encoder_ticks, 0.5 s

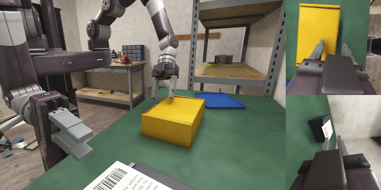R joints 34 44 49 101 -24 -90 -95, 476 -357 979, 97 -15 -21, 21 -3 98, 28. L joints -7 49 11 97 -110 -34 25, 490 13 956, 8 -55 -83, -98 11 -17, 60. Torso joints 803. Base. Camera 664 -504 1126, -43 86 -29, 90 44 -2
2434,2549,2600,3193,1772,1024,962,28,1963,2609,2170,3149,799,1657,2327,60,803,0,0,2048

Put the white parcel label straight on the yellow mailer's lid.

2404,2649,2566,3075,1799,1070,987,28,1938,2446,2339,3165,1193,1787,1933,28,803,0,0,2048
